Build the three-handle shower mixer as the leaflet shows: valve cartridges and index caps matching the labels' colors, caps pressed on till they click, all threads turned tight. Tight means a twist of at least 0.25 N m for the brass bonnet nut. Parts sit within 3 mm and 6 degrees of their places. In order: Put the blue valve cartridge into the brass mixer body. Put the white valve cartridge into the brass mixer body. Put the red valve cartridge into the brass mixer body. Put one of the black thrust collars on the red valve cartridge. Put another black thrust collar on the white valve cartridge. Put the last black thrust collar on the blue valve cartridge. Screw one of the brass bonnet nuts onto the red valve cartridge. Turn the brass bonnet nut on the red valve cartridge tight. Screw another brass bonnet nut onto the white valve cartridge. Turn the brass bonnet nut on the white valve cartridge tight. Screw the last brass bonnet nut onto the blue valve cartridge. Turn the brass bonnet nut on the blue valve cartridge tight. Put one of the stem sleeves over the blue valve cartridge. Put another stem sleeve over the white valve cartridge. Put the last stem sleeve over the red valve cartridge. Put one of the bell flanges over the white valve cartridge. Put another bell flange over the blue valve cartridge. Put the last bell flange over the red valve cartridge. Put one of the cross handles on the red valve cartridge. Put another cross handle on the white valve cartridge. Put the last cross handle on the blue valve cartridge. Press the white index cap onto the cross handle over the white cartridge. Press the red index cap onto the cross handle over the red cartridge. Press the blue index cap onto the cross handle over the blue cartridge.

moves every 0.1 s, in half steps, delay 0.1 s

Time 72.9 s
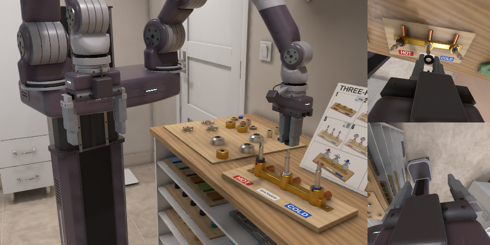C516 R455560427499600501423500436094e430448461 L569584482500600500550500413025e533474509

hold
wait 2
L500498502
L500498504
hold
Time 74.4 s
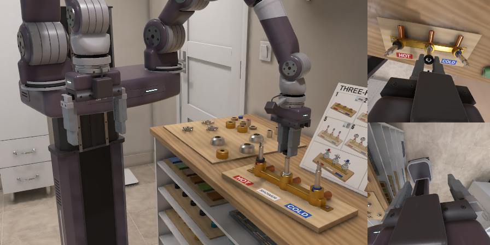C516 R455560427499600501423500436094e430448461 L568592483500600500550500413025e535478508

L498520502
L498526502
L498534502
L498538502
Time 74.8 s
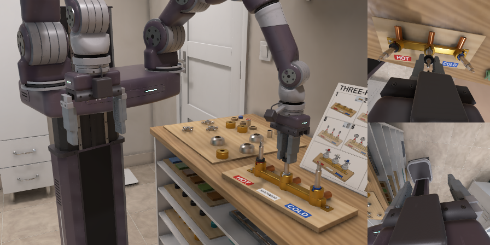C516 R455560427499600501423500436094e430448461 L568598483500600500550500413025e537482507

L498536500
L498528500
L498518502
L498508502
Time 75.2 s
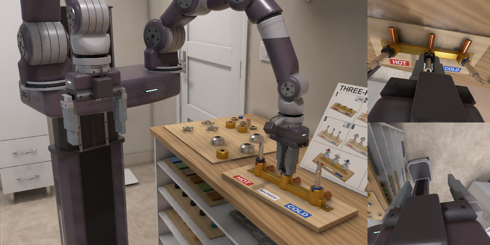C516 R455560427499600501423500436094e430448461 L568605483500600500550500413025e539488505

hold
hold
hold
L498502502500500500517
hold
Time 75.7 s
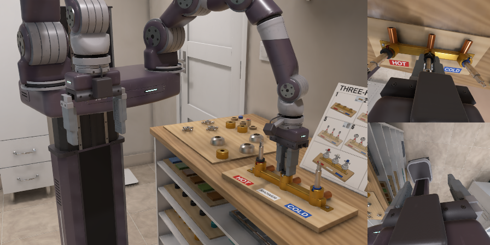C516 R455560427499600501423500436094e430448461 L568605483500600500550500413025e539489505

hold
hold
hold
hold
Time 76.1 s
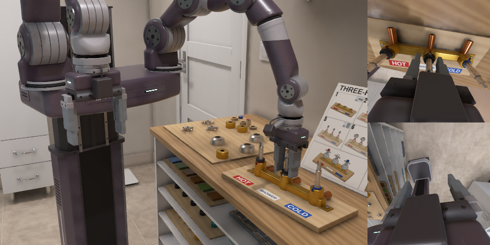C516 R455560427499600501423500436094e430448461 L568606483500600500550500413042e539489505

hold
hold
L498470500
L498440500
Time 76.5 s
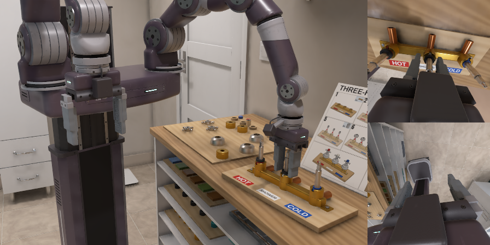C516 R455560427499600501423500436094e430448461 L568606483500600500550500413042e539489505

L498414502
L499404510
L508420539500498502500
L515450572500494502500
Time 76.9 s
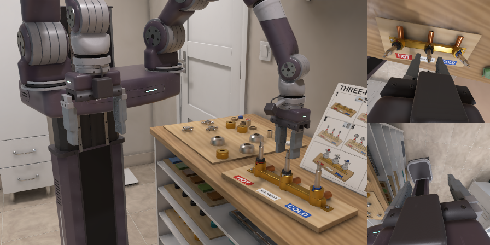C516 R455560427499600501423500436094e430448461 L568590483501600500550499413042e535477509

L520480597502492502500
L521502607502494500500
L523512611502494500500
L523512611502492500500
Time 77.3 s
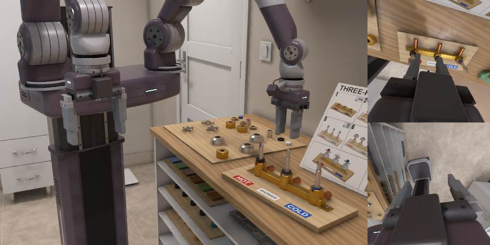C516 R455560427499600501423500436094e430448461 L573584501500600499553499415042e536471520

L521512609502492500500
L521514609500492500500
L521518611500492500500
L521520611502494500500
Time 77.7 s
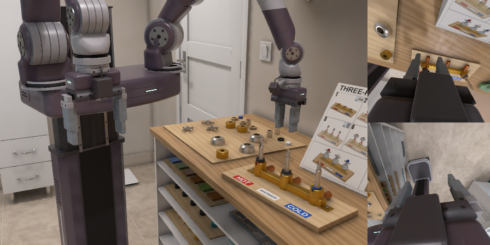C516 R455560427499600501423500436094e430448461 L578587524500600499558499418042e541472534

L521524607502494498500
L521528607502492498500
L522530605502492500500
L522532605502494500500
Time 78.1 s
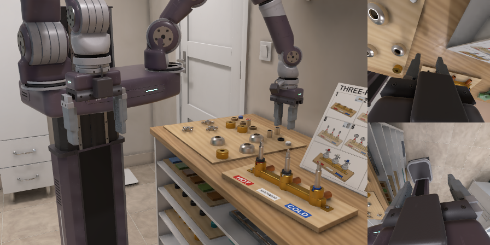C516 R455560427499600501423500436094e430448461 L583593547500600499562499421042e546476548

L522534605502494498500
L520534604502492498500
L518532600502492498500
L517530590502494498500
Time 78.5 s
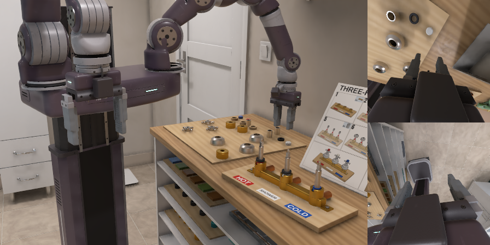C516 R455560427499600501423500436094e430448461 L589600569499600499566500425042e550485562

L513526576502494498500
L512520563
L507514547502496500500
L505508533
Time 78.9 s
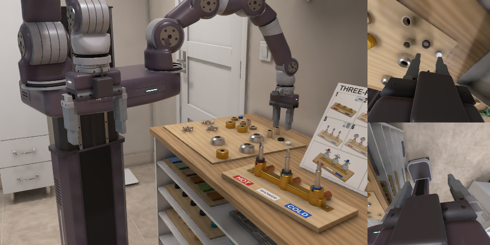C516 R455560428499600501423500436094e430448461 L592606585500600499568500427042e552494572

L500504516
hold
hold
hold
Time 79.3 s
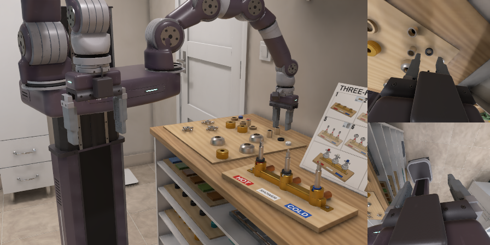C516 R455560428499600501423500436094e430448461 L593608590500600500569500428042e552496574

hold
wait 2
L496496500
hold
hold
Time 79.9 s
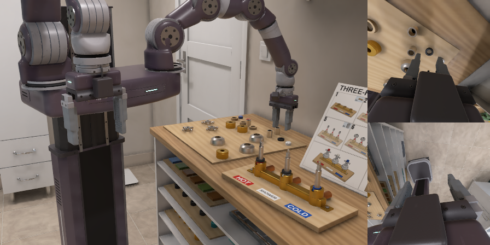C516 R455560428499600501423500436094e430448461 L593607590500600500569500428042e552496574

L498498500
L498502500
L500518500
L500536500
L498542498
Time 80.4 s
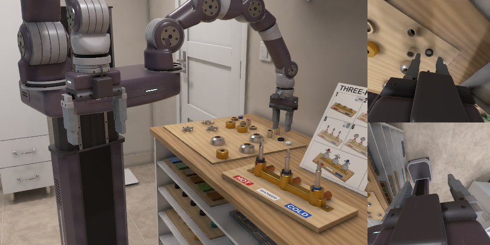C516 R455560427499600501423500436094e430448461 L593610589499600500569501428042e553498574

L498538498
L498528500
L498520500
hold
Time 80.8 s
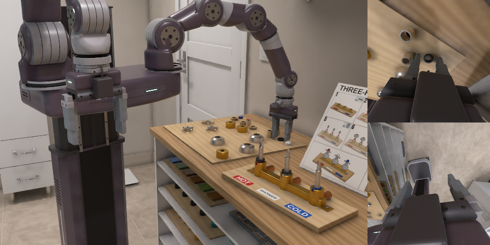C516 R455560427499600501423500436094e430448461 L593618589499600500569501428042e554505575

hold
hold
L498498500500500498460
L498498500500500498460
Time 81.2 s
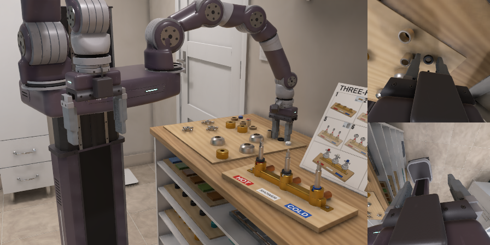C516 R455560427499600501423500436094e430448461 L594619589500600500569500428042e554506575

L496498500500500500469
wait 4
L498498502
hold
L498498500
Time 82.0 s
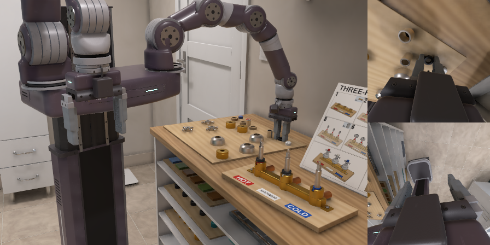C516 R455560427499600501423500436094e430448461 L593619589500600500569500428025e554506575

hold
L498484500
L498458500
L495434487
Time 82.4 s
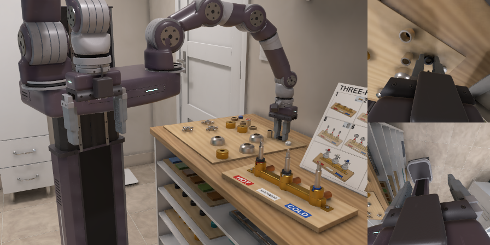C516 R455560428499600501423500436094e430448461 L593617589500600500569500428025e554505575

L489422465
L484430436
L481450412
L478466399498502502500
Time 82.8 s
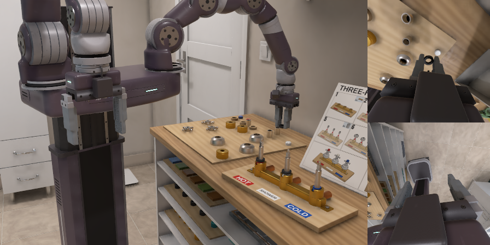C516 R455560428499600501423500436094e430448461 L591603580501600501569500428025e551491569

L476472395
L478472395
L476470395
L476470395
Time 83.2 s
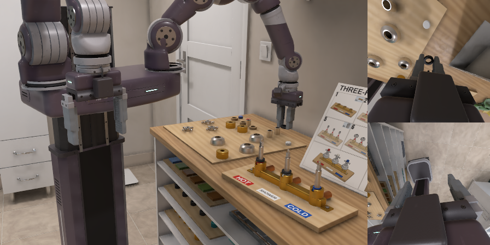C516 R455560427499600501423500436094e430448461 L587597558500600500569500427025e549482556

L476472395
L479474393500502500500
L481474394
L485476392
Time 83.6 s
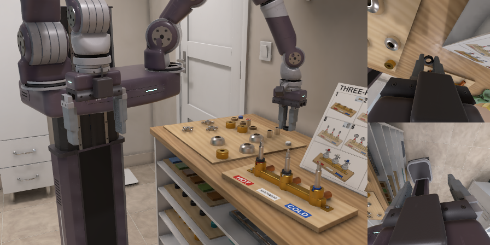C516 R455560427499600501423500436094e430448461 L583591535500600501568501427025e546476542

L489480390
L493484389
L497486389
L499490389498502500500
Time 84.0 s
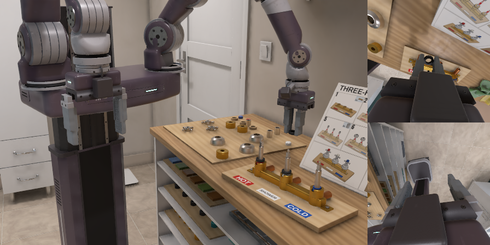C516 R455560427499600501423500436094e430448461 L581588512500600501568501427025e542475528

L501492390
L501492390
L501490390
L503490394
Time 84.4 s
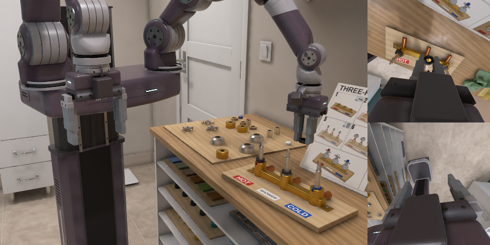C516 R455560427499600501423500436094e430448461 L582586489500600501568501426025e540478515

L502492400
L501494412498502500500
L501494426
L500494442
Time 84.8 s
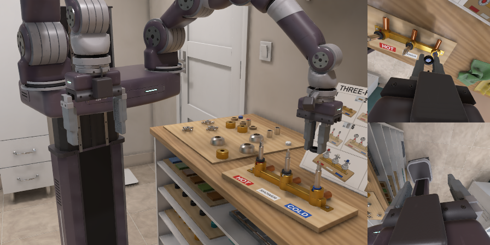C516 R455560427499600501423500436094e430448461 L582585469500600501567501426025e539485504

L500496460
L498498478
hold
L498498498
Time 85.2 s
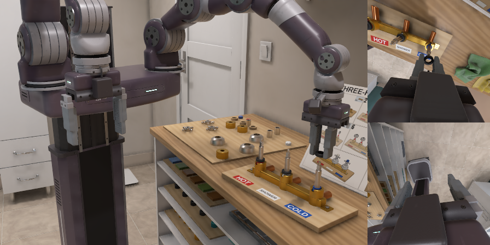C516 R455560427499600501423500436094e430448461 L582584461500600500567500426025e539489500

hold
hold
L498506502
L498516502
L498526502
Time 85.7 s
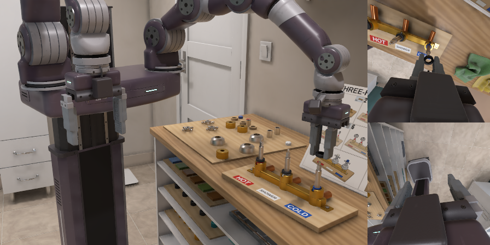C516 R455560427499600501423500436094e430448461 L582585461500600500567500426025e539490499

L498532502
L498530502
L498522500
L498518502
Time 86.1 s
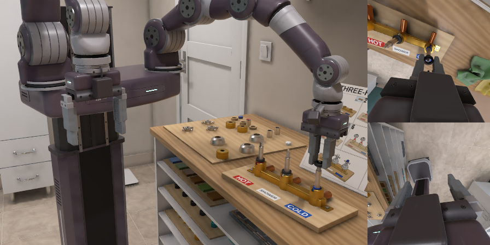C516 R455560427499600501423500436094e430448461 L582591461500600500567500426025e540494499

L498518502
L498526502
L498534500
L498538500
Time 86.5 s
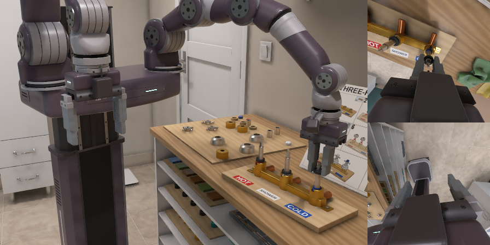C516 R455560427499600501423500436094e430448461 L582597461500600500567501426025e541498498

L498536502
L498526502
L500516502
L498508502
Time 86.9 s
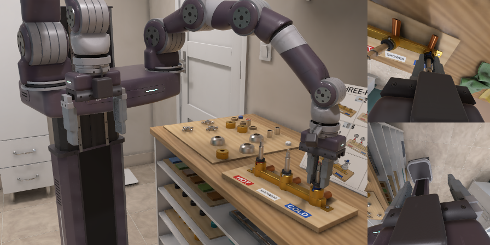C516 R455560427499600501423500436094e430448461 L582604461500600500567500426025e541504497

L498502502
hold
hold
L498500502500500500517
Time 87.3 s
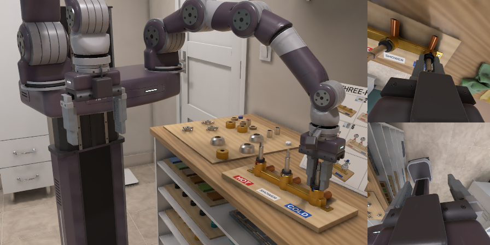C516 R455560427499600501423500436094e430448461 L582605461500600500567500426025e542504497

hold
hold
hold
hold
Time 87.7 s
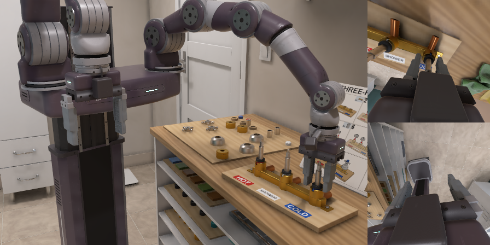C516 R455560427499600501423500436094e430448461 L582606461500600500567500426042e542505497

hold
hold
L498470500
L498438500
L498412502
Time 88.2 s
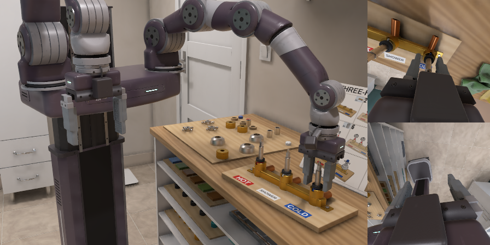C516 R455560427499600501423500436094e430448461 L582604461500600500567500426042e541503497

L497400512
L490418543
L484448577
L480478600
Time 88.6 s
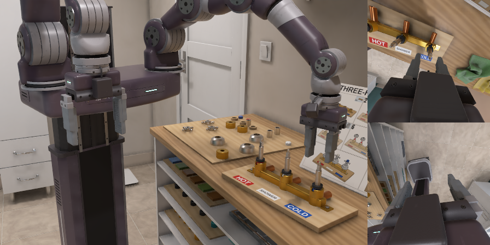C516 R455560427499600501423500436094e430448461 L581586464501600500567499426042e538487501

L477498610
L477506612
L477506612
L476506614
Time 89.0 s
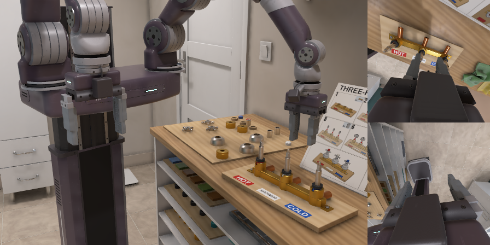C516 R455560427499600501423500436094e430448461 L577584486501600499567499426042e537476513

L474506614
Re500502500 L474508614e508476557
L474508614
L477508612
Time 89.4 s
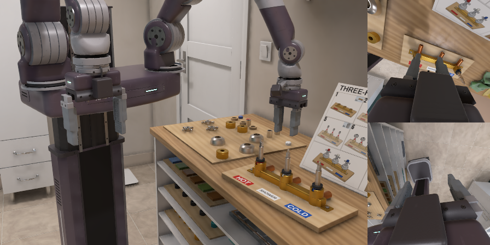C516 R455560427499600501423500436094e430448461 L573586510501600499567499426042e538470526

L477508612
L475508612
L477510612500500500514
L477512612
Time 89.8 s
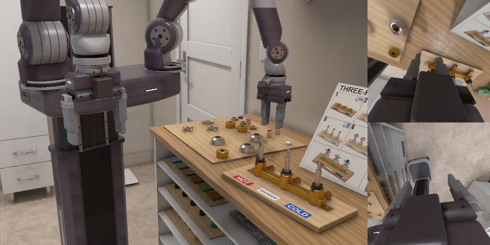C516 R455560427499600501423500436094e430448461 L569588534501600500567499426042e538468539

L477514612
L475518612
L475520610
L477522610
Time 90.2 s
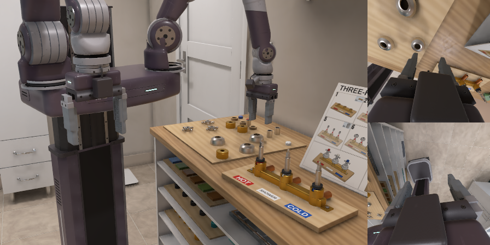C516 R455560427499600501423500436094e430448461 L564591558500600499567499426056e539469555

L477522612
L477522610
L477524610
L475524610
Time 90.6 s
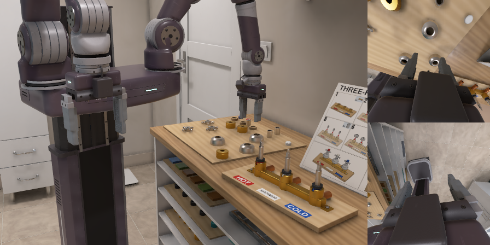C516 R455560428499600501423500436094e430448461 L560596581500600499567499426056e537473572

L475522610
L477522610
L477522610
L477522604
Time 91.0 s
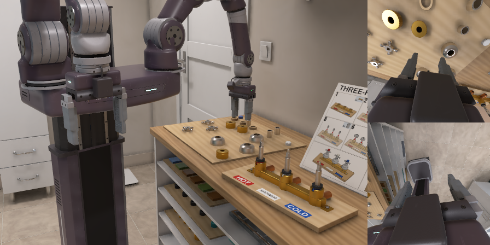C516 R455560428499600501423500436094e430448461 L555601604500600499567499425056e533480588

L478520598
L482516583
L485512567
L489510549502500500500
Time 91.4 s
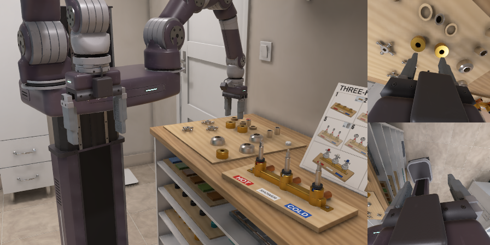C516 R455560428499600501423500436094e430448461 L551606625500600499567499426056e529488600

L491506533
L496502518
hold
hold
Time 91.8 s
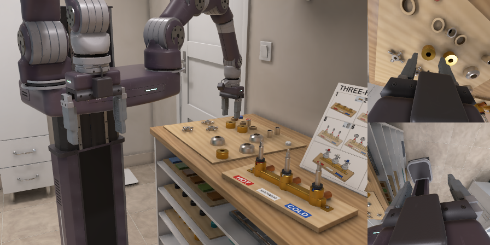C516 R455560428499600501423500436094e430448461 L550608632500600499567499425056e527491604

L498498498
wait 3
L500498498
hold
hold
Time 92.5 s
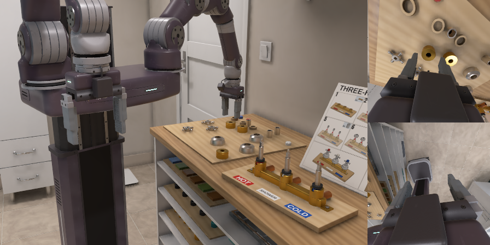C516 R455560428499600501423500436094e430448461 L550608632500600500567500426056e527491604

hold
L498518498
L496536498
L498542498
L500536500
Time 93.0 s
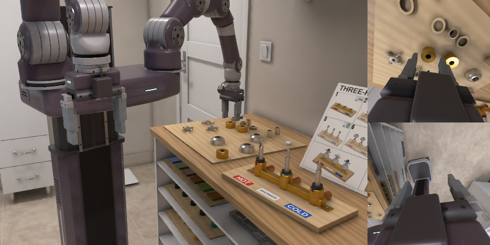C516 R455560428499600501423500436094e430448461 L550612632500600500567500426056e528495604

L498528498
L496518498
L498508500
hold
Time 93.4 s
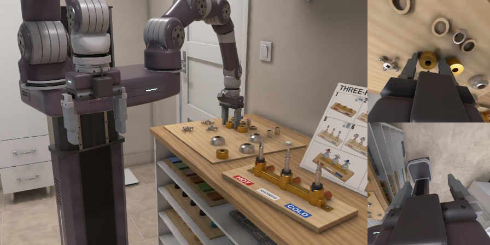C516 R455560428499600501423500436094e430448461 L550618632500600500567500426056e529500606

hold
L498498498500500500460
L498498498500500500460
L498498498500500500460
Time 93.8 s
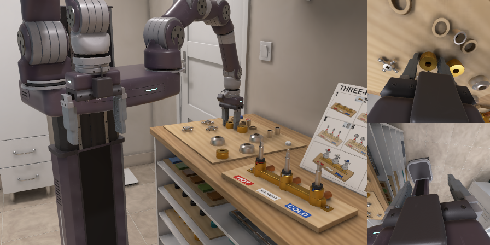C516 R455560428499600501423500436094e430448461 L550619632500600500567500426042e529501606

hold
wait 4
L500472500
L500444496
L500424476
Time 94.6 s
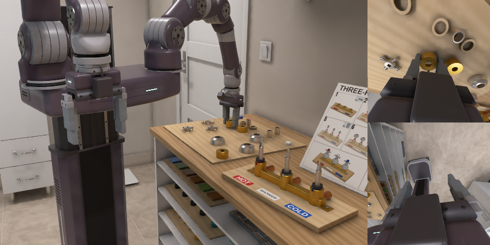C516 R455560428499600500423500436094e430448461 L550615633500600500567500426042e528499605

L499420452500498500500
L502432424500496500500
L503452406
L504462396498496502500
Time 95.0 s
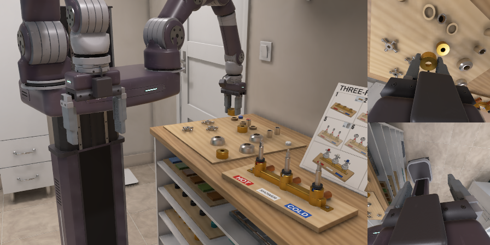C516 R455560428499600500423500436094e430448461 L550601621501600501568500427042e527483598

L505466394
L503470392498496500500
L501474390498496500500
L503478392498496500500
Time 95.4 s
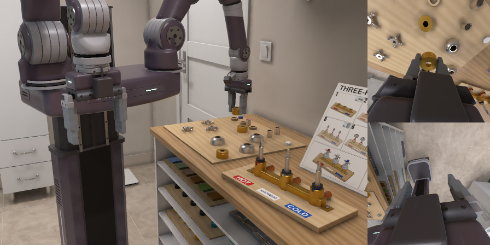C516 R455560428499600500423500436094e430448461 L552595601500600501570501428042e530473584

L503484390498496500500
L503486390498496500500
L503488390498496500500
L503488390
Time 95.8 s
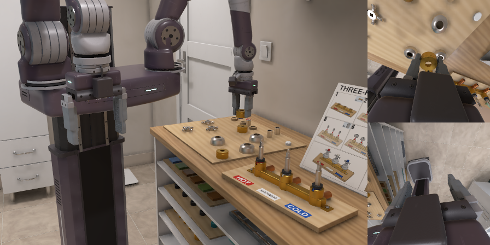C516 R455560428499600500423500436094e430448461 L553591575500600501572501431042e532468569

L501488390498496500500
L503488390
L503488390498496500500
L503488390
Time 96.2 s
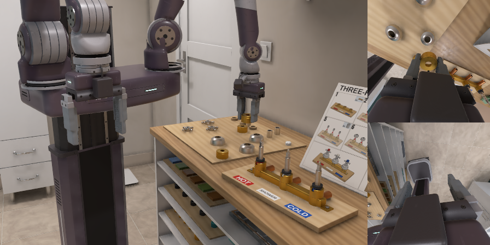C516 R455560427499600500423500436094e430448461 L554589552500600501574501433042e534465552

L503488390496496500500
L503488390496496502500
L503488392498496502500
L504488398498496500500
